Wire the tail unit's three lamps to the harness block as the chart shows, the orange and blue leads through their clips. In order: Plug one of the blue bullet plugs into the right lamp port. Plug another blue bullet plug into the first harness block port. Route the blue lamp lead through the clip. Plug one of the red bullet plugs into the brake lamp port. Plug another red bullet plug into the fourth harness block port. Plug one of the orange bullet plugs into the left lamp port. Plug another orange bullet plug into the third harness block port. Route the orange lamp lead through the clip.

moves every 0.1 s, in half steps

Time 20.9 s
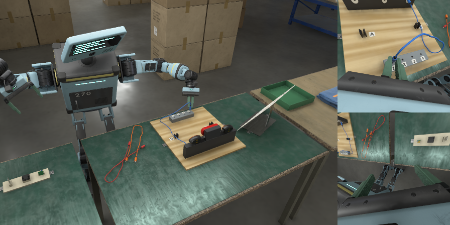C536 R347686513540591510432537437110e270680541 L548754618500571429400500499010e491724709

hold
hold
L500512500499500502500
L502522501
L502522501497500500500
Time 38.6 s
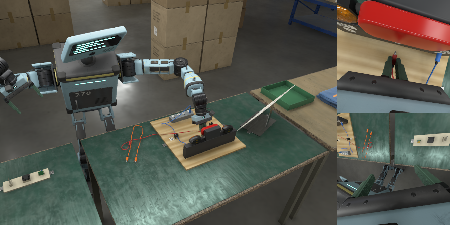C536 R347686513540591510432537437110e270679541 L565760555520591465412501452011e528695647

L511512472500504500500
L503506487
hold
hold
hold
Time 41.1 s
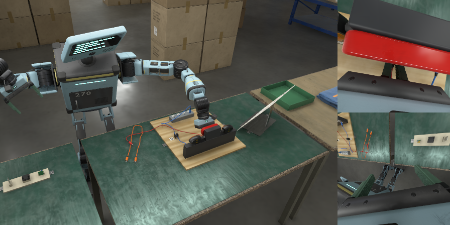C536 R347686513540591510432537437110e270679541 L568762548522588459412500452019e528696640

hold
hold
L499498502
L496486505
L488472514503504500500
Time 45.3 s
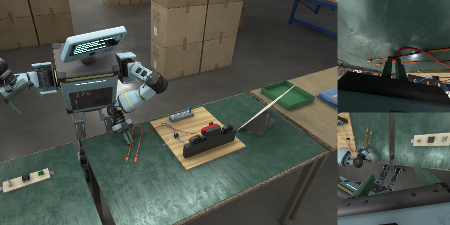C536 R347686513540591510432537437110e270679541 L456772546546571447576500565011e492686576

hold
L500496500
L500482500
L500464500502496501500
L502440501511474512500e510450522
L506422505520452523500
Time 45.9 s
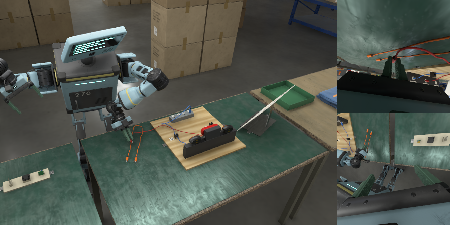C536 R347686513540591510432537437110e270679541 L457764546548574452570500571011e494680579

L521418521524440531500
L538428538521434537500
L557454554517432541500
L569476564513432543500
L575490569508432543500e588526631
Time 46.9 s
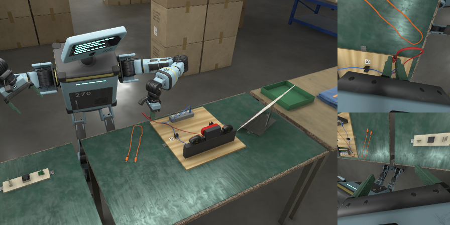C536 R347686513540591510432537437110e270679541 L487747574497600498459501591011e528690647

L569494561477438533500
L567494560472438529500
L569494561471436525500
L573492562468434522500
L574498564463434518500
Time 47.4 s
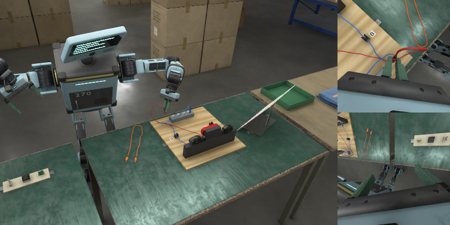C536 R347686513540591510432537437110e270679541 L508745592479589460412500547011e514712690

L573506562460434513500e384578608
L559524551464442508500e387572582
L539542531470452504500e405550558
L521546515482468500500e438516539
L508536507e472498521
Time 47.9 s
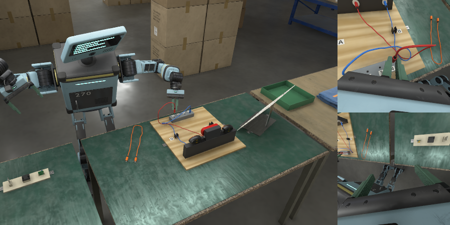C536 R347686513540591510432537437110e270679541 L521751603499572431400500502011e488726710

L503520503497498500500e492490509
L502508501e497496503
Le500498500
hold
hold
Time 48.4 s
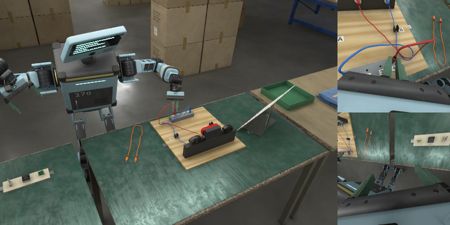C536 R347686513540591510432537437110e270679541 L522754604501570429400500499011e487725711

L497510500494500500500
L497520500490500499500e481506510
L499522502490500499500e485494511
L499520502e495486509
L500520500e500488506
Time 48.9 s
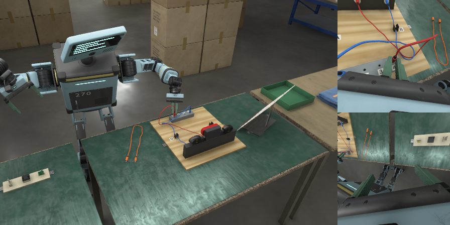C536 R347686513540591510432537437110e270679541 L521759604501566425400500499011e484724713

L500522500500500500500e504488501
L500524500e506484502
L500526500e508486499
L500524500e510488498
hold
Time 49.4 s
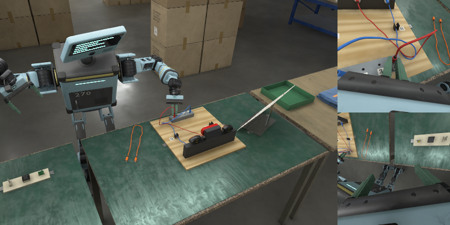C536 R347686513540591510432537437110e270679541 L521761604501564423400501499011e484721714

hold
hold
L500508500
L500500500
L500498500
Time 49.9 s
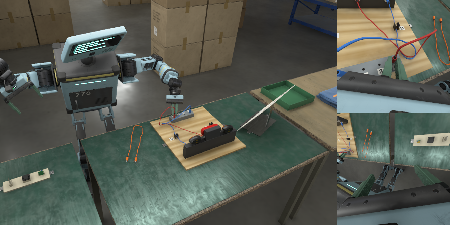C536 R347686513540591510432537437110e270679541 L521761604501566425400500499011e485720714

hold
hold
hold
L499498502500500500512
hold
hold
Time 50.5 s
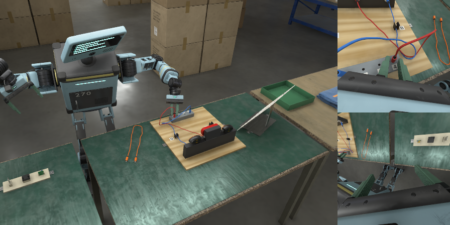C536 R347686513540591510432537437110e270679541 L521761604501566425400500499022e485720714

L500500500
L500498500
L500484503
L501466508
L500436516e489492507
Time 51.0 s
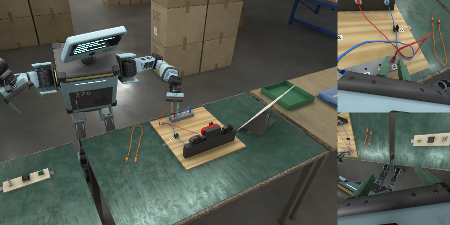C536 R347686513540591510432537437110e270679541 L521756605501566425400500499023e485719714

L495412515504500501503e498484506
L484406491507502501500e524472494
L469418460508502499500e549466479
L457452427508502499500e575464459
L451486403508502499500e596462434
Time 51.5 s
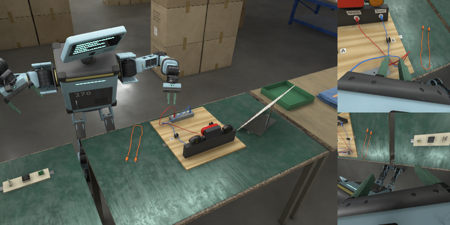C536 R347686513540591510432537437110e270679541 L514736596500571430400500500026e494712710

L453506392508502499500e606464407
L460512387507500501503e605466387
L468518386507500501500e595466373
L473522387508502499500
L474522386508502499500
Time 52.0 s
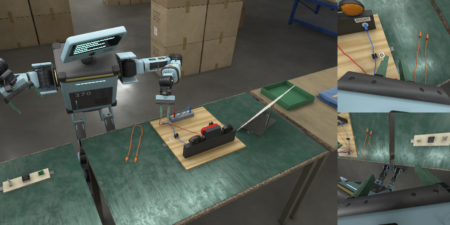C536 R347686513540591510432537437110e270679541 L505740568499576435400500502029e520702679

L477522385508500499500
L476524387508500499500
L469526389508500499503e520478357
L454528397507502501500
L439528408508502499500
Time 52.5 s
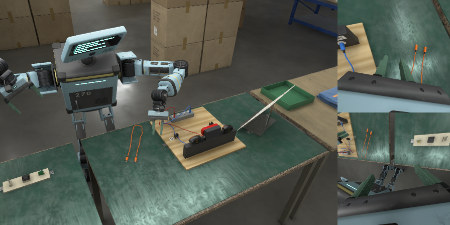C536 R347686513540591510432537437110e270679541 L493748535498582442400500503032e528696640

L422532422508500499500
L410534433508500499500
L408538445508502499500e467502390
L418540451507502501500e464504406
Re501502498 L441546465506500500500
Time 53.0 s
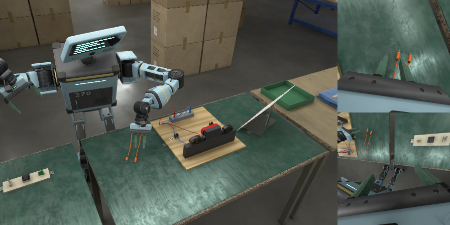C536 R347686513540591510432537437110e270679541 L472756520498586449400500504032e520697609

L463550479503500500500
L484542491
L495524496
L502514501
hold
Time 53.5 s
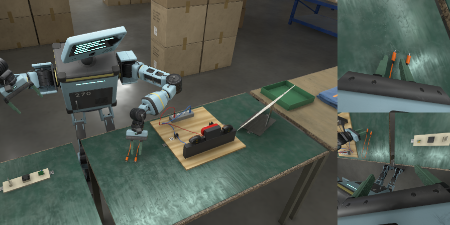C536 R347686513540591510432537437110e270680541 L467766517498586450400500504032e517702602

hold
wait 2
L497516492500500500496
L496532483500498500495e489512482
L496536486e489510482
L499526492500500500495
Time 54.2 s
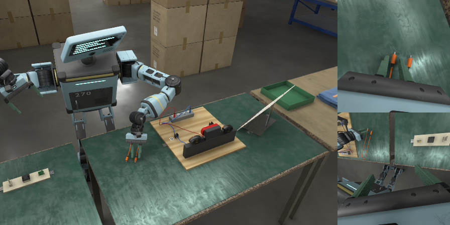C536 R347686513540591510432537437110e270679541 L467771515498586450400500503027e516704600

L500518500
L500506500500500500478
hold
hold
hold
L500498500
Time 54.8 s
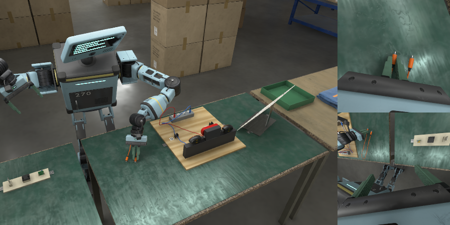C536 R347686513540591510432537437110e270679541 L467773515498587450400500504010e515705599

L500484500
L503464503
L514436512500496500500
L528416526500492500500
L549422550500490500500e532460564
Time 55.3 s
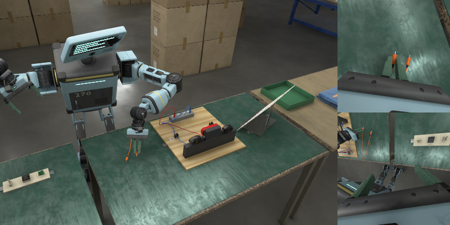C536 R347686513540591510432537437110e270679541 L469763516499586450400500502010e518699604

L569440570502490501500e540468592
L581452580502490501500e538480606
L582460583501490498500e531490611
L583462584501488498500e525496616
L584460583500488500500
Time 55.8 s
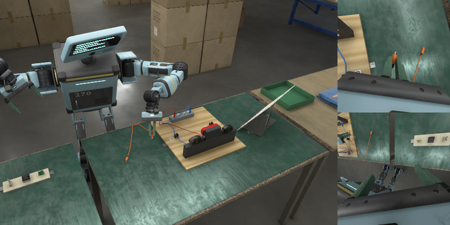C536 R347686513540591510432537437110e270679541 L490746538505586450400500491010e527694632

L583462584502490501500
L583460584502490501500
L583462584501490498500
L584460583501488498500
L584460583500488500500
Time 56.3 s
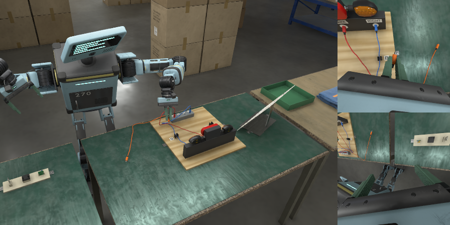C536 R347686513540591510432537437110e270679541 L513736561510587451402500481010e526698663

L586462581500490500500
L588466578500490500500
L594476572501488498500e476522556
Re503502497 L604494560501488498500e482520537
L611512542500488500500e489512519
